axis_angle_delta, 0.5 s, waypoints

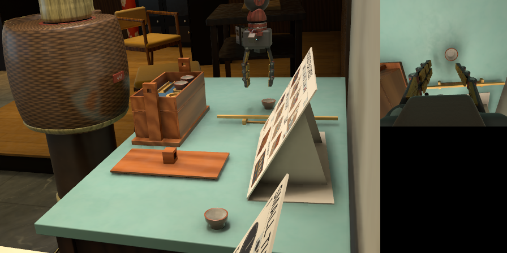R 581 302 889, -1 0 -100, 99 11 -1, 68. Base. Camera 1029 -1159 1313, -42 84 -35, 90 42 -9

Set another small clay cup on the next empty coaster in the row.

position: 2.7 2.2 -2.4; rotation: 0.06 -0.06 -1.00 7.0
base: 0.0 0.0 0.0
